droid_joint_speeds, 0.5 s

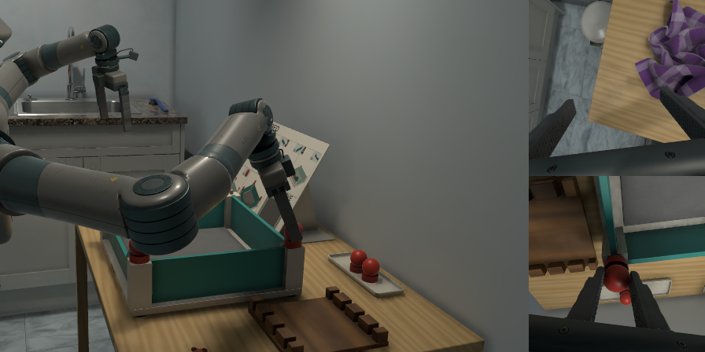R joints 90 64 -72 109 77 -91 -117, 644 -408 145, 41 -3 -91, 31 94 11, 37. L joints 125 69 -94 120 -79 110 -114, 479 433 238, 16 18 -97, 29 -95 -13, 128. Torso joints 535. Base. Camera 28 -1439 565, 45 86 -25, 89 -45 5

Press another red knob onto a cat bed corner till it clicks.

[-0.01, -0.01, -0.01, -0.01, -0.01, 0.01, 0.00, 0.58, 0.00, 0.00, 0.00, -0.01, 0.00, 0.00, 0.00, 0.00, 0.000, 0.000, 0.000, 0.000]
